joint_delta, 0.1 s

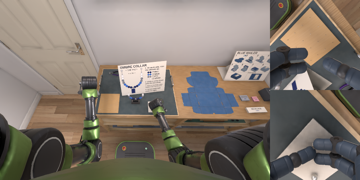R joints -15 -7 88 -38 -62 -110, 448 -186 831, 0 0 -100, -74 67 0, 0, tips 0 -7 129, 12 6 131, -12 5 130. L joints 5 -2 120 -23 -85 -148, 479 299 1049, 0 0 -100, 75 66 0, 20, tips 0 19 130, 12 -18 130, -12 -18 131. Torso joints 780. Base. Camera 100 1 1769, 50 1 -87, 1 -100 0

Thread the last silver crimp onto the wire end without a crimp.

R496493562515453467500t500501499i500497498m500500499 L500500500500500500501t500499500i500501500m500500500 B500500500
